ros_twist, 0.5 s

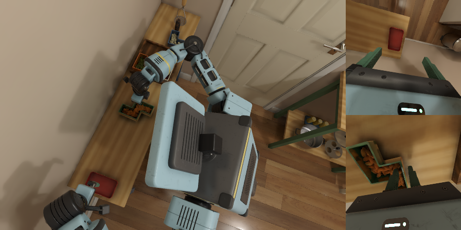R 493 -198 50, 0 0 -100, -4 -100 0, 26. L 469 313 274, 0 0 -100, 0 100 0, 110. Base. Camera 297 182 1063, 1 -34 -94, -93 -34 12

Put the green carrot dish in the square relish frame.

right_twist: {linear: {x: 0.000, y: 0.000, z: -0.024}, angular: {x: 0.00, y: 0.00, z: 0.00}}
right_gripper: {position: 0.026}
left_twist: {linear: {x: 0.000, y: 0.000, z: 0.000}, angular: {x: 0.00, y: 0.00, z: 0.00}}
left_gripper: {position: 0.110}
cmd_vel: {linear: {x: 0.000, y: 0.000}, angular: {z: 0.000}}
